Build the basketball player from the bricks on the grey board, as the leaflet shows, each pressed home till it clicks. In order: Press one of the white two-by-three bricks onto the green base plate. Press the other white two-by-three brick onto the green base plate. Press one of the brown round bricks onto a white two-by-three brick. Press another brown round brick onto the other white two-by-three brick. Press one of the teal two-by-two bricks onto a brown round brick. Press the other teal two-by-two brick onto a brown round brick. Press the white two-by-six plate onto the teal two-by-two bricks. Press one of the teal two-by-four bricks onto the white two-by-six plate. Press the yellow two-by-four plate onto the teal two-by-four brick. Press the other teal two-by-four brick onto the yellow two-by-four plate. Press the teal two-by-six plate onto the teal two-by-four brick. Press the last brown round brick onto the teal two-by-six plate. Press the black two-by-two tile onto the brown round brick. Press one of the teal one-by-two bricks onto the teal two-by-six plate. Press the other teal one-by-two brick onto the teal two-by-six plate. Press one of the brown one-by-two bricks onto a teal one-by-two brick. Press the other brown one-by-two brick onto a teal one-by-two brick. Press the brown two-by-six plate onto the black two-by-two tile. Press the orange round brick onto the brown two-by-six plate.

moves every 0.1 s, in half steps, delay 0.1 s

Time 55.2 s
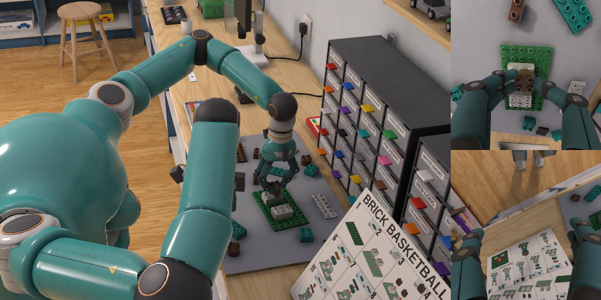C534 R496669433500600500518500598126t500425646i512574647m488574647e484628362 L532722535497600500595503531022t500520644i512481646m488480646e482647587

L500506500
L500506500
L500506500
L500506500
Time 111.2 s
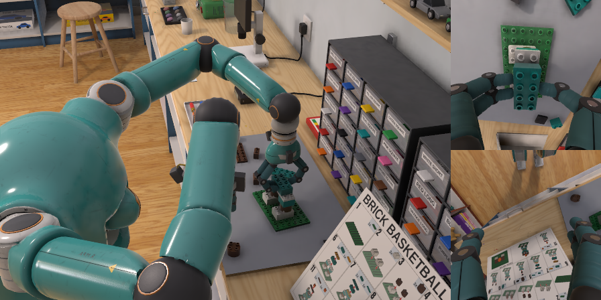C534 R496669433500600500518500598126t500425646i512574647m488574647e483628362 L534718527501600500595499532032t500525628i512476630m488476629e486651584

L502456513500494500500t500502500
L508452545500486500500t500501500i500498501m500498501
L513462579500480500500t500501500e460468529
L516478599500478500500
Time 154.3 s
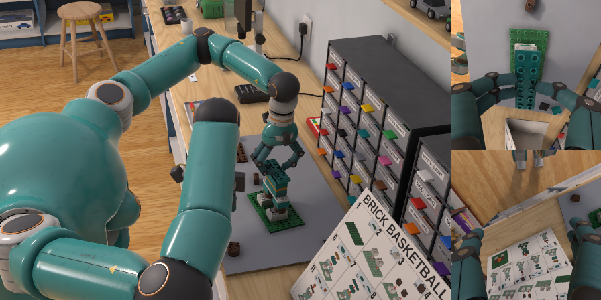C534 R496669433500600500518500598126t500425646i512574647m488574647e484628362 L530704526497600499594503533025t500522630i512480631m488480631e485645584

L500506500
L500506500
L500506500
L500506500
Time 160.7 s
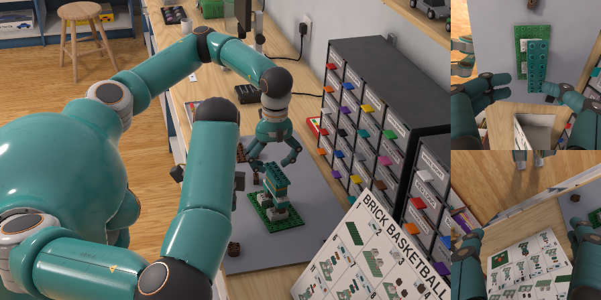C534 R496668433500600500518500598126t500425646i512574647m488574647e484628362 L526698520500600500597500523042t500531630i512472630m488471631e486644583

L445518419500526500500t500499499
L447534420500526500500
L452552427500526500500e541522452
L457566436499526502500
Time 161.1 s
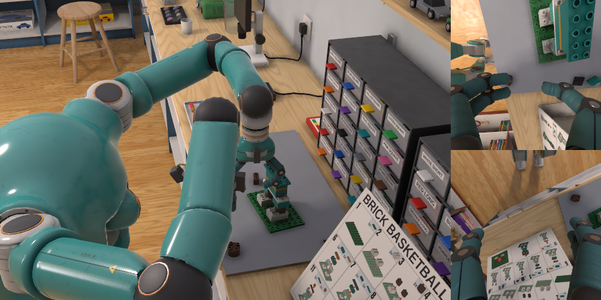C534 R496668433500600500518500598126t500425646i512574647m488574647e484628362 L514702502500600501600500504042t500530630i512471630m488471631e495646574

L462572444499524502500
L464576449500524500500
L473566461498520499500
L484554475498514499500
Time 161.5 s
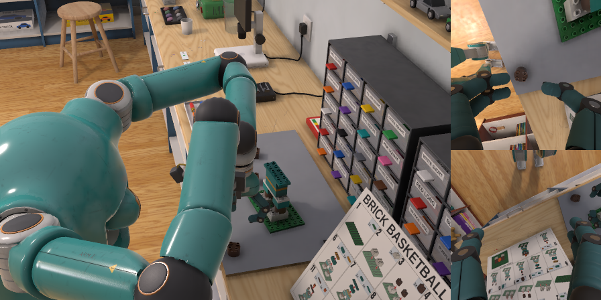C534 R496668433500600500518500598126t500425646i512574647m488574647e483628362 L505716490500600501599500485042t500530629i512471630m488471631e503655564

L492532489
L497512496
hold
hold
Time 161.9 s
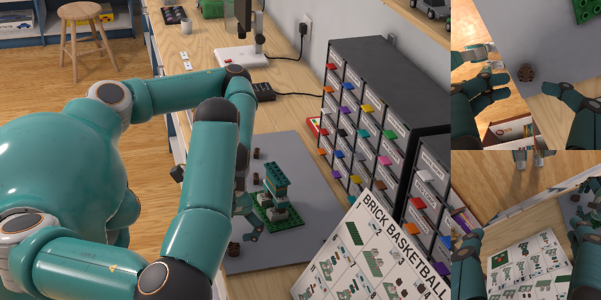C534 R496668433500600500518500598126t500425646i512574647m488574647e483628362 L503724486500600500598500479042t500530629i512471630m488471631e504660561

L501512503
L503528504
L503538504
L502540501
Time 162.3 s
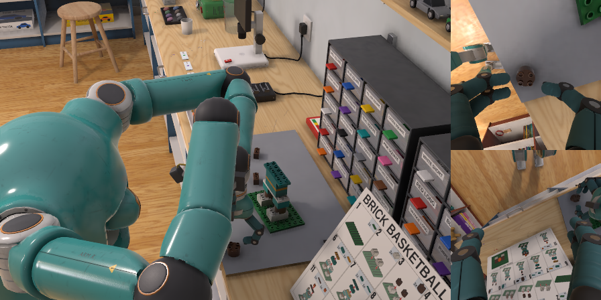C534 R496668433500600500518500598126t500425646i512574647m488574647e483628362 L503727487500600500598500479042t500530629i512471630m488471631e504662561

L500534500
L500524500500502500500
L500512500
hold
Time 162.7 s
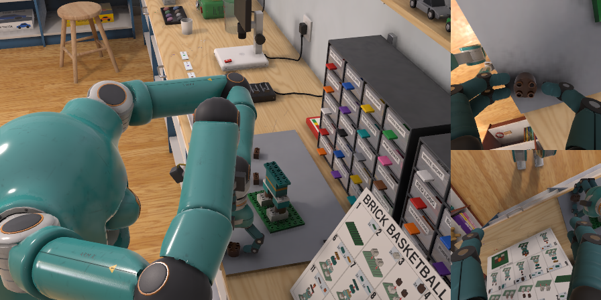C534 R496668433500600500518500598126t500425646i512574647m488574647e483628362 L503734487500600500598500478042t500530629i512471630m488471631e504666561

L500500500
hold
Lt500495500i500504500m500504500
Lt500488500i500512500m500512500
Lt500488500i500512500m500512500
Lt500496500i500504500m500501500
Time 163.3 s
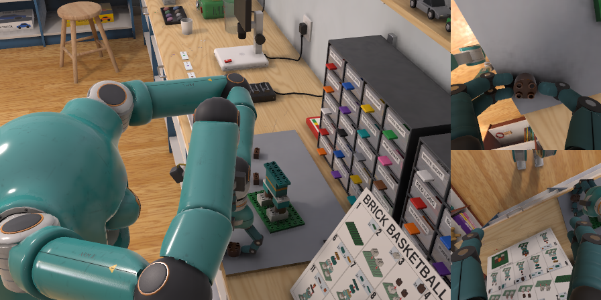C534 R496668433500600500518500598126t500425646i512574647m488574647e483628362 L503734487500600500598500478028t500523630i512477631m488478631e504666561

Lt500500498i500501498m500502498
Lt500494495i500505496m500507495
L502498501t500492494i500507496m500509495
L503476504500498500500t500490495i500509497m500510496
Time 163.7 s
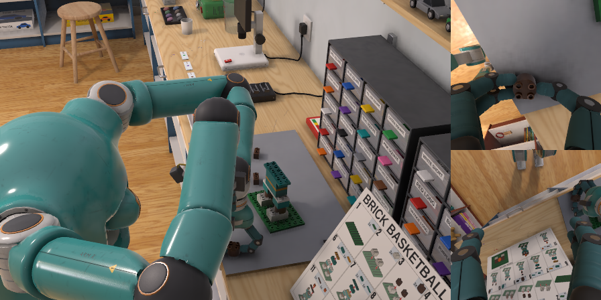C534 R496668433500600500518500598126t500425646i512574647m488574647e483628362 L503734487500600500598500478024t500521628i512480629m488479630e504666561

L503450511500494500500m500511496e499464511
L510428528500486500500e489448530
L516418547500478500500t500490496e475442543
L523414560500474500500i500509496
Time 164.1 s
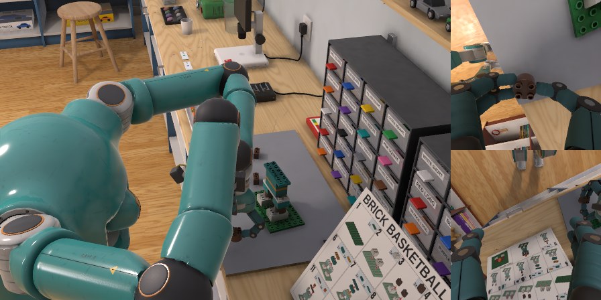C534 R496668433500600500518500598126t500425646i512574647m488574647e484628362 L505723491500600500599500486024t500521628i512480630m488479630e503660564

L524418565499472502500
L530424568501472503500
L537428571502474501500
L548438573500474500500
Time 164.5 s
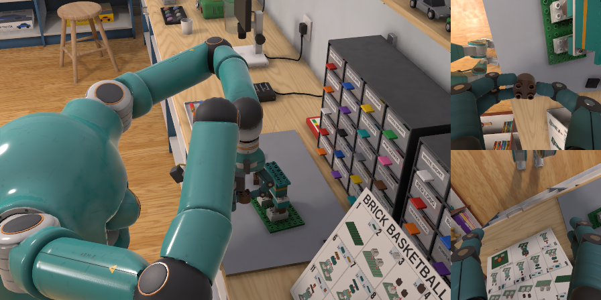C534 R496668433500600500518500598126t500425646i512574647m488574647e484628362 L510707503500600500600500504024t500521628i512480630m488480630e494648576

L558452574500474500500
L570474569500474500500
L574496562502474501500
L559514547502482501500
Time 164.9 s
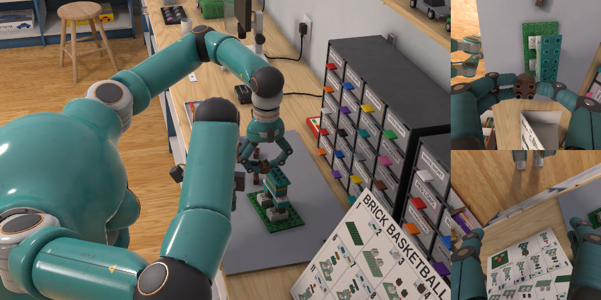C534 R496668433500600500518500598126t500425646i512574647m488574647e483628362 L522697519500600499597501523024t500521628i512480630m488480630e485643584

L537524529501490498500i500510496m500511495
L517516511501494498500i500509496
L505506503
hold
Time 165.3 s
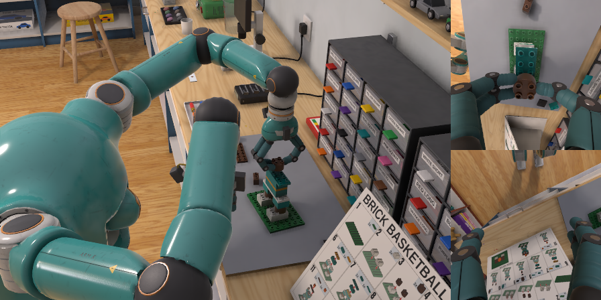C534 R496668433500600500518500598126t500425646i512574647m488574647e484628362 L531700526499600500595501533024t500521628i512480630m488480630e485645584

hold
L500506500499502502500
L499510502497502505500
L497512501
L498508499
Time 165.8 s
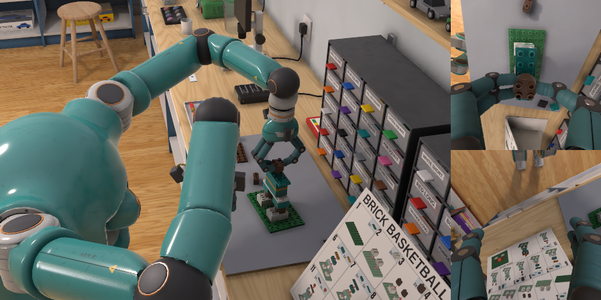C534 R496668433500600500518500598126t500425646i512574647m488574647e484628362 L531702526498600499595502532024t500521628i512480630m488480630e485645584

L500506500e501496498
L500506500e502494496
L500506500
L500506500
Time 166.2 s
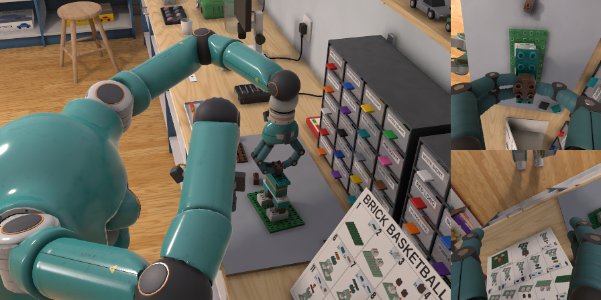C534 R496668433500600500518500598126t500425646i512574647m488574647e484628362 L531703526497600499595503532024t500521628i512480630m488480630e485645584

L499510502
L499514502i500510495m500512494
L499518502t500488495i500511495m500513494
L499520502t500486494i500512494m500514493
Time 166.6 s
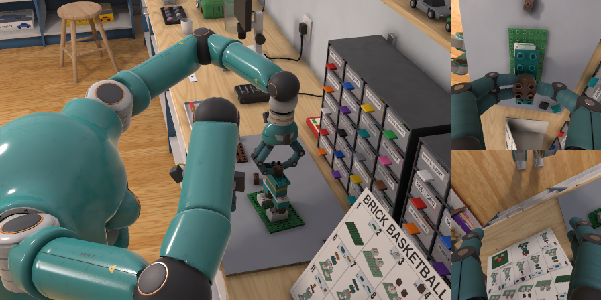C534 R496668433500600500518500598126t500425646i512574647m488574647e483628362 L531704526498600499595503532024t500521628i512480630m488480630e485645584

L499516502i500513494m500515493
hold
L499508502
L500500500
hold
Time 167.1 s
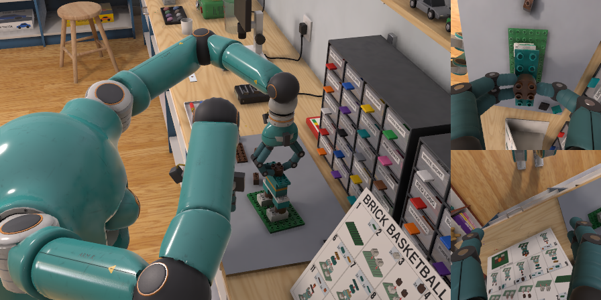C534 R496669433500600500518500598126t500425646i512574647m488574647e484628362 L531705526498600499595503532024t500521628i512481630m488480630e485646584

L500500500
Lt500487494i500512494m500514493
Lt500490496i500509495m500511494
Lt500493498i500507497m500508496
Lt500498499i500502499m500503499
Lt500501500i500499500m500499500
Lt500502500i500498500m500498500
Lt500503500i500496500m500496500
Lt500504500i500495500m500495500
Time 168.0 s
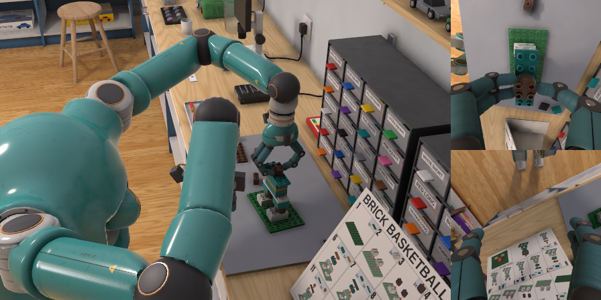C534 R496668433500600500518500598126t500425646i512574647m488574647e483628362 L531704526497600499595503532026t500523629i512480630m488479631e485646584

Lt500506500i500494500m500495500
Lt500504501
hold
hold
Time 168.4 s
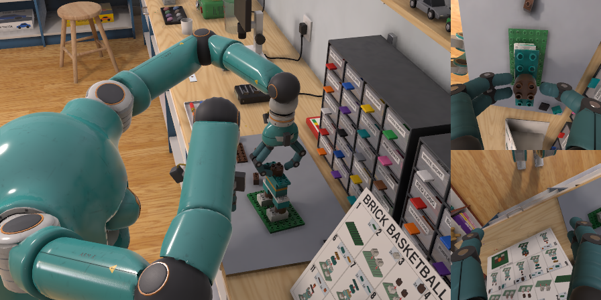C534 R496668433500600500518500598126t500425646i512574647m488574647e483628362 L531704526497600499595503532037t500528629i512474631m488474631e485646584

L500496500
L503482495500496500500
L508466484500490500500
L517468459500472500500
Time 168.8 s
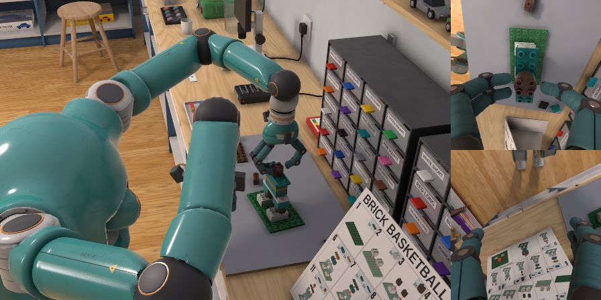C534 R496668433500600500518500598126t500425646i512574647m488574647e484628362 L531703525497600499594503533039t500529630i512473631m488473631e486645584

L527480435500454500500
L538498419500440500500
L548514414501432498500
L555534422501430498500
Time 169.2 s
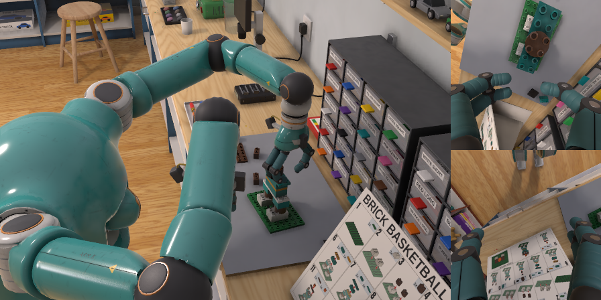C534 R496668433500600500518500598126t500425646i512574647m488574647e484628362 L536699513498600498580503560039t500529630i512473631m488473631e495646575

L561550435501430498500
L566562449501428498500e540526433
L567570459501430498500e535528433
L563570466501432498500
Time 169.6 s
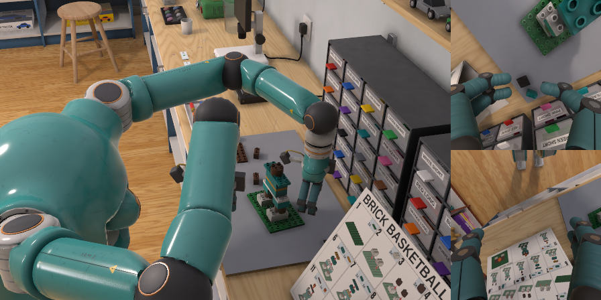C534 R496669433500600500518500598126t500425646i512574647m488574647e484628362 L551710498499600499533501594039t500529630i512473631m488473631e505651559

L556566471501438498500
L540558480501456498500
L524544488498474499500
L511524497498488499500
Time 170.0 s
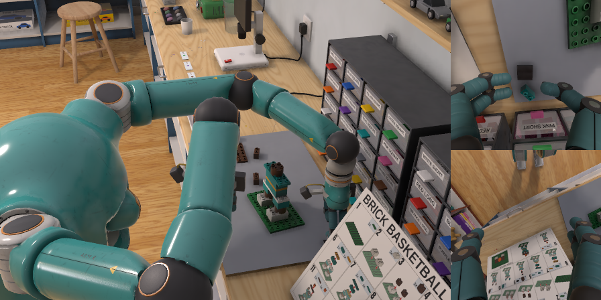C534 R496668433500600500518500598126t500425646i512574647m488574647e484628362 L562723492500600500495500600039t500529630i512473631m488473631e510658546

L503508499
hold
hold
L499514502
L497528501
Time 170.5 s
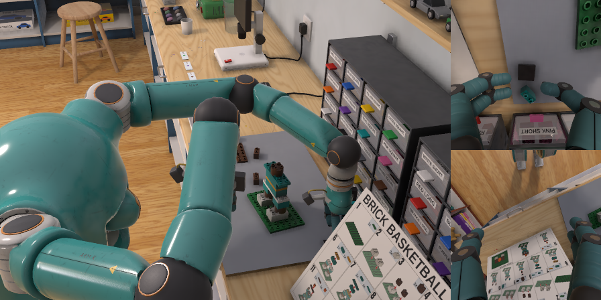C534 R496668433500600500518500598126t500425646i512574647m488574647e484628362 L562725492500600500492500600039t500529630i512473631m488473631e511660545

L497540501502500501500
L499542502
L499536502
L500524500
